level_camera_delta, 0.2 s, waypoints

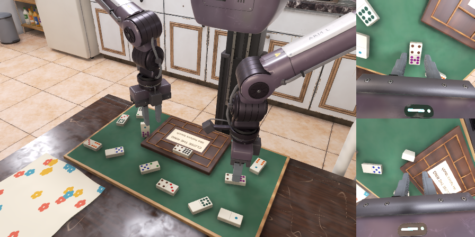R -80 493 682, 0 100 1, 88 0 47, 27. L 157 542 512, 0 100 0, 19 0 98, 37. Base. Camera 1354, 0 58 81, 100 0 0

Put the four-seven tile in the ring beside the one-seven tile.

R496497496508453499512 L500500500 B500500500
